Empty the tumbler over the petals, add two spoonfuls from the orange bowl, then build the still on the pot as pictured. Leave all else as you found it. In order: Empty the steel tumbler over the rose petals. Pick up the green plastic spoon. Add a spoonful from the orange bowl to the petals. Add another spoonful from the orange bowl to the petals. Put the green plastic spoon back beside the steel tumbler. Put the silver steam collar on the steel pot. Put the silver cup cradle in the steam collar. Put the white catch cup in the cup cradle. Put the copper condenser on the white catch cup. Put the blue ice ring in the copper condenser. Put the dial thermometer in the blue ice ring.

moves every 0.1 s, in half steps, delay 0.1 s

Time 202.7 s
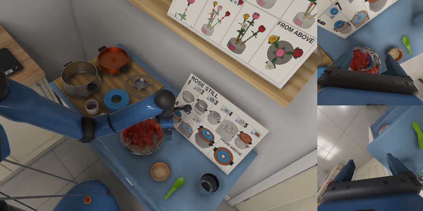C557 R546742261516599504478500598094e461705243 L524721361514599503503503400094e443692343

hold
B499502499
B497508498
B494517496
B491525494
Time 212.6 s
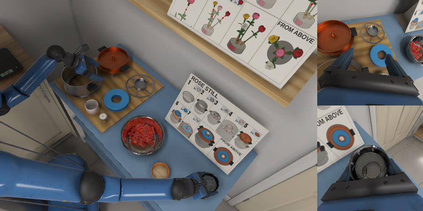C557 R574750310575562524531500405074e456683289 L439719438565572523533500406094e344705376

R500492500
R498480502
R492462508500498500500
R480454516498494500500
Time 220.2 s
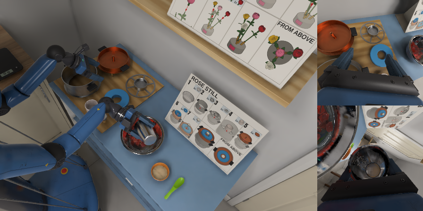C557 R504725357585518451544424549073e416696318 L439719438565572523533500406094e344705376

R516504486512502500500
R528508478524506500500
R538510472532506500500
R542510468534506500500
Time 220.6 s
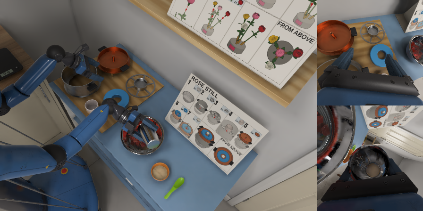C557 R509727354584525452545419537073e417697316 L439719438565572523533500406094e344705376

R542510466536508500500
R542510468536508500500
R540510468534508500500
R540510468536508500500
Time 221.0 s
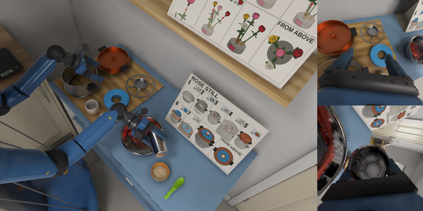C557 R518729347581538456547412511073e419698312 L439719438565572523533500406094e344705376

R542510470536506500500
R542510470534506500500
R542510470536506500500
R542510470536508500500
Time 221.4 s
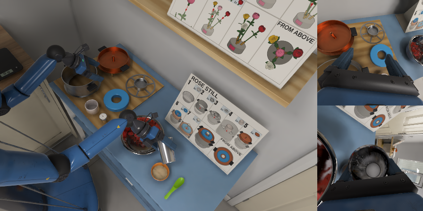C557 R528732340578550463547413484073e422698308 L439719438565572523533500406094e344705376

R542510470536508500500
R544508470536506500500
R542508470536506500500
R542508470536506500500
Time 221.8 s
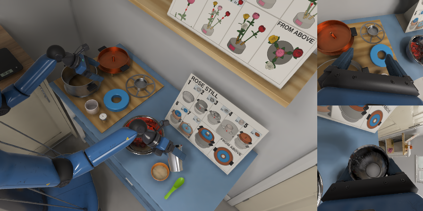C557 R538735333576559474546422458073e426698304 L439719438565572523533500406094e344705376

R542508472534506500500
R542508472534506500500
R542508470536506500500
R542508470536506500500
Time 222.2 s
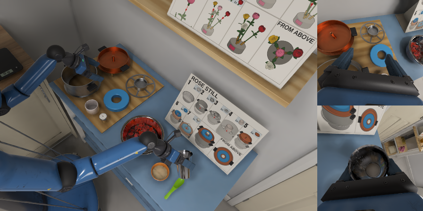C557 R547737327575565488544437436073e430697300 L439719438565572523533500406094e344705376

R542506472536506502500
R542506470536508502500
R544506470536508500500
R542506472536508500500
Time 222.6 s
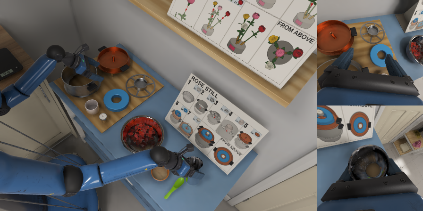C557 R557739320574567502540458419073e436695296 L439719438565572523533500406094e344705376

R542506472534508500500
R542506470534508500500
R542504472534508500500
R540508474532508500500
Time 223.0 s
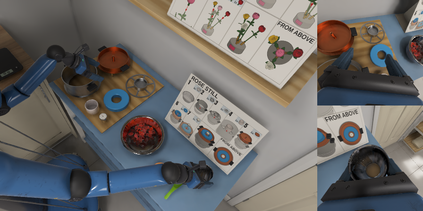C557 R567740314574565516535482408073e444691292 L439719438565572523533500406094e344705376

R534514476530506500500
R522528482520504500500
R510538492508502500500
R502534498
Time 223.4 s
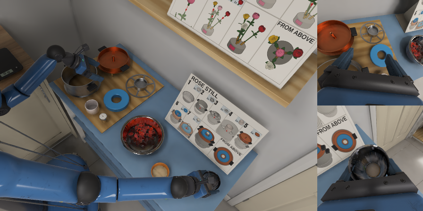C557 R574745310575561524531500405073e453686289 L439719438565572523533500406094e344705376

R498522500
R496512500
R498504500500500500521
hold
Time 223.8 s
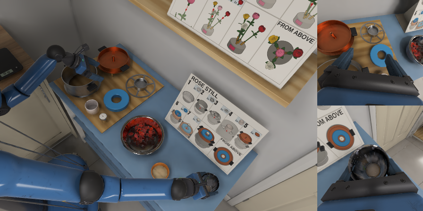C557 R574749310575561524531500405073e456683289 L439719438565572523533500406094e344705376

hold
R500504500500500502500
hold
hold
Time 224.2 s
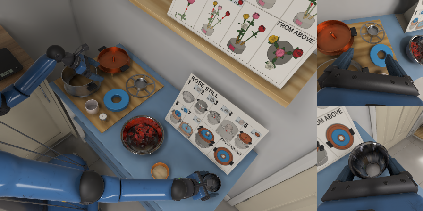C557 R574750309575562524531500405092e456683289 L439719438565572523533500406094e344705376

hold
hold
hold
hold
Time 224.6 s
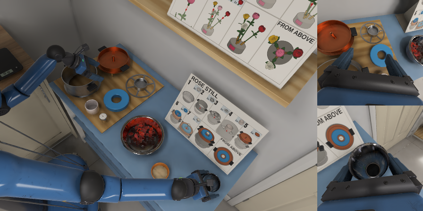C557 R574750309575562524531500405094e456683289 L439719438565572523533500406094e344705376

R490492498
R480480494
R466468490
R454456486
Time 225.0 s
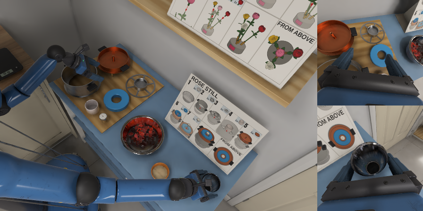C557 R571747309575562524531500405094e452686288 L439719438565572523533500406094e344705376

R444456482500498500500
R438462481500492498460
R424486479498482496460
R408508479498472496460
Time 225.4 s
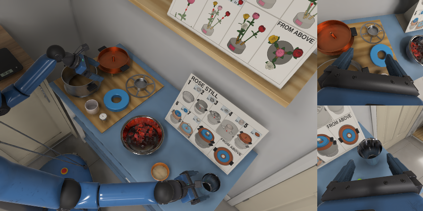C557 R558738305574561527535499406094e437696286 L439719438565572523533500406094e344705376

R400518477498466496460
R398518477498464494460
R398520477498464494500
R404522479498466494500
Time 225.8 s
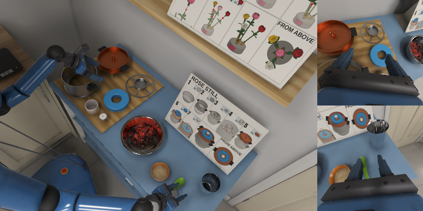C557 R535742300567560544557496418037e418703282 L439719438565572523533500406094e344705376

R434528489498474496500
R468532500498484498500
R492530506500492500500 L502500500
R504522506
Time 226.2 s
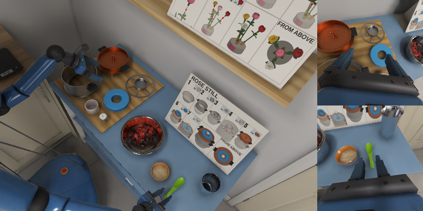C557 R523748298561559553569493428033e409704281 L439719438566572523533500406094e344705376

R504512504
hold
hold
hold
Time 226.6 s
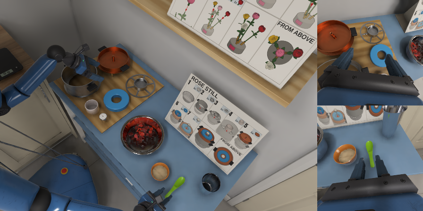C557 R524750299561559554570494429033e410704281 L439719438565572523533500406094e344705376

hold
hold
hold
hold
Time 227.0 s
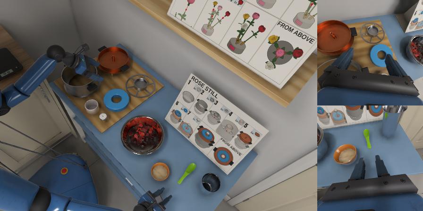C557 R524750299561559554570494429033e410704281 L439719438565572523533500406094e344705376

hold
R518502516498498500500
R534508530498496500500
R530522528
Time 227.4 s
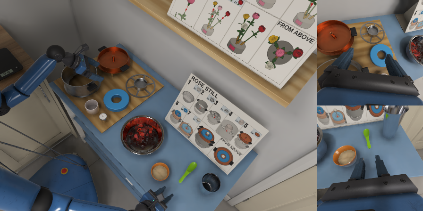C557 R526751301560559554571493430033e412704281 L439719438566572523533500406094e344705376

R520534518
R516534514
R512530510
R508520506
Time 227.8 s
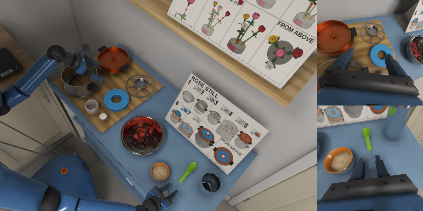C557 R531758305559559555571493430033e419703281 L439719438565572523533500406094e344705376

R504510504
R502504502
R500502502
hold
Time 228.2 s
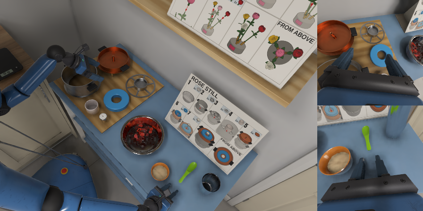C557 R532760306560559555571493430033e421702281 L439719438565572523533500406094e344705376

hold
R500500500500500500467
hold
R500498500
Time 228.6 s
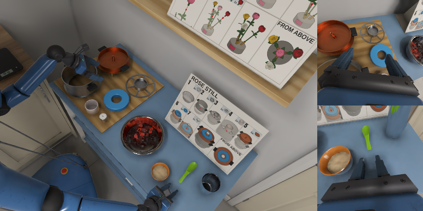C557 R532760306560559554571493430033e421702281 L439719438565572523533500406094e344705376

hold
hold
hold
hold
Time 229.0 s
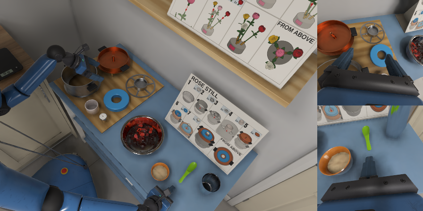C557 R532760306560559554571493430000e421702281 L439719438565572523533500406094e344705376

hold
hold
hold
hold
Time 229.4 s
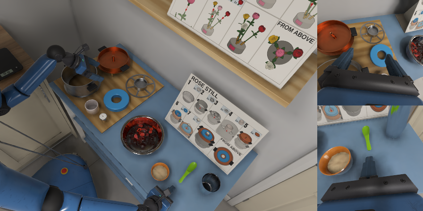C557 R532760306560559554571493430000e421702281 L439719438565572523533500406094e344705376

hold
R500478500500500500532
R506456506500498500500
R520440524500496498500
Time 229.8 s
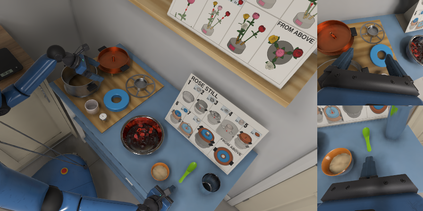C557 R532757306560559555571493430000e420702281 L439719438565572523533500406094e344705376

R534436540502494498500
R534462538
R528496528500498500500
R518514518
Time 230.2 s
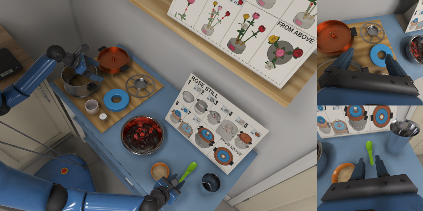C557 R539747314558558557573493432032e425701283 L439719438565572523533500406094e344705376

R508516508
R502508502
hold
hold
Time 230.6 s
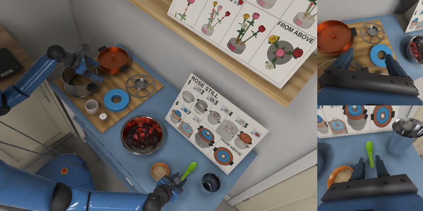C557 R541750316558558557573493433032e428700283 L439719438565572523533500406094e344705376

hold
hold
hold
hold
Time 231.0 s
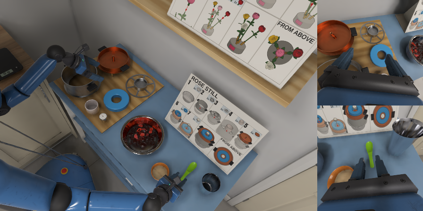C557 R541750316558558557573493433032e428700283 L439719438565572523533500406094e344705376

hold
hold
R506516508
R514534516500500502500
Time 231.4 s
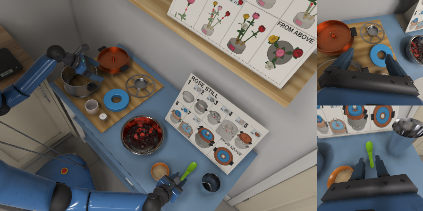C557 R541750316558558557573493432032e428700283 L439719438565572523533500406094e344705376

R520542518
R520542518
R512530512
R504514506
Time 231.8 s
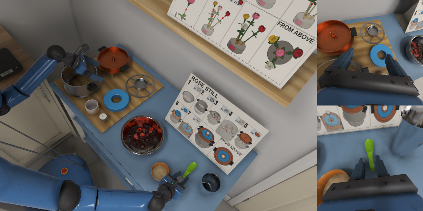C557 R545759320557559557574493433032e435697285 L439719438565572523533500406094e344705376

R500506502
hold
hold
R502500500500500500468
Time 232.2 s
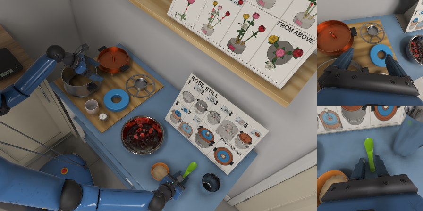C557 R545761320558559557574493433032e437696285 L439719438566572523533500406094e344705376

hold
hold
hold
hold
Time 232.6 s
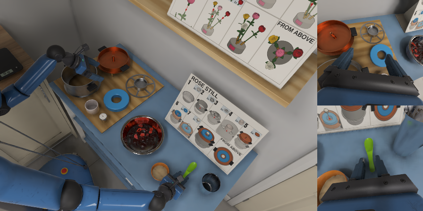C557 R545761320558559557574493433027e437696285 L439719438565572523533500406094e344705376

hold
hold
hold
hold
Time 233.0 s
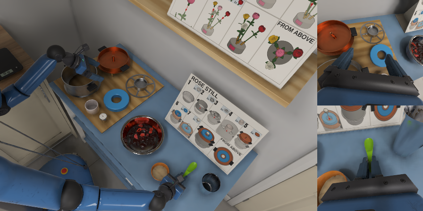C557 R545761320558559557574493433013e437696285 L439719438565572523533500406094e344705376

hold
hold
hold
R498482500
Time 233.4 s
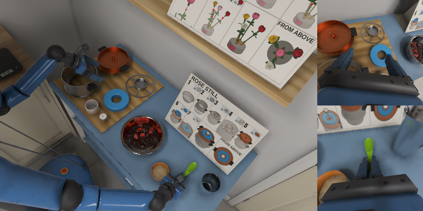C557 R545761320558559557574493433013e437696285 L439719438565572523533500406094e344705376

R494464500498500504500
R476458498492502510500
R458458494488506518500
R446460492486510524500
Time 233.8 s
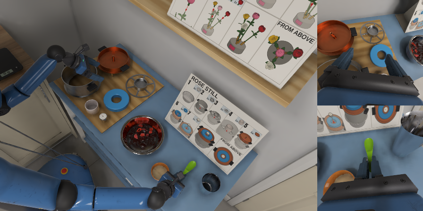C557 R541753320555564554573495432013e433698285 L439719438565572523533500406094e344705376

R442460489484510526500
R440460489482510528500
R442460487482510530500
R442458487482512528500
